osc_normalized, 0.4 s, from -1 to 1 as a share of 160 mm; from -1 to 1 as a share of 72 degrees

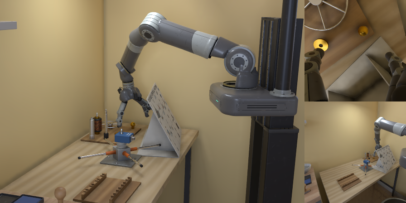R 468 -487 84, -15 -9 -98, -85 -50 18, 149, tips 0 -87 176, 30 125 157, 0 85 178, -30 125 157. Base. Camera 546 1617 656, -8 -97 -22, -100 8 2

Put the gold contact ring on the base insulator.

[0.075, 0.041, 0.105, 0.010, -0.023, -0.026, -0.55, 0.000, 0.042, 0.003, 0.000, 0.000, 0.000, 0.000, -0.075, 0.002, 0.000, 0.000, 0.000, 0.000, 0.000, 0.000]
